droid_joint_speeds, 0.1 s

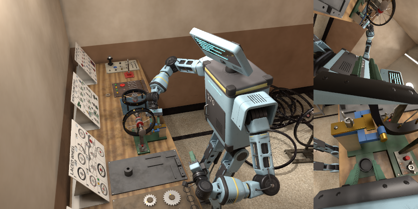R joints 79 61 -102 104 -72 38 -67, 402 -215 29, 8 62 -78, 100 -1 9, 37. L joints 7 44 0 103 137 -86 -147, 315 248 192, -11 -99 4, 42 0 91, 21. Torso joints 514. Base. Camera 710 1094 1166, -20 -79 -58, -97 25 -1

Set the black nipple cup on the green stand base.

[-0.01, -0.04, 0.02, -0.07, 0.04, 0.03, -0.04, 1.00, 0.01, 0.00, 0.00, -0.01, 0.00, 0.00, 0.00, 0.81, 0.000, 0.000, 0.000, 0.00]
